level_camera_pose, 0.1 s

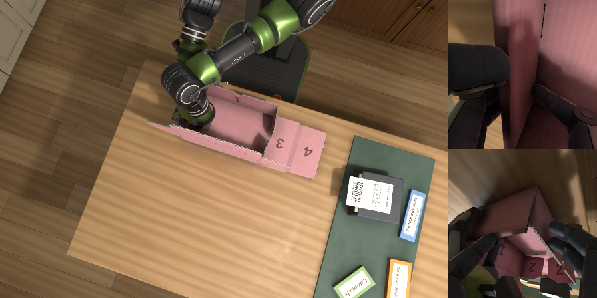R -61 849 337, 17 85 -50, 69 26 68, 67, tips 0 -43 145, 12 41 147, -12 41 147. L -111 899 253, -35 94 1, 88 34 -35, 8, tips 0 19 144, 12 -6 145, -12 -6 145. Base. Camera 933, 0 98 19, 100 0 0
R485712334517585450569526568067t500500500i500500500m500500500 L472725313465594501588534465008t500500500i500500500m500500500 B500500500

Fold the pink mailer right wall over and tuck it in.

R485715333520587454568522570054t500504502m500499500 L472725313465594502588534466016t500506501i500492500m500492500
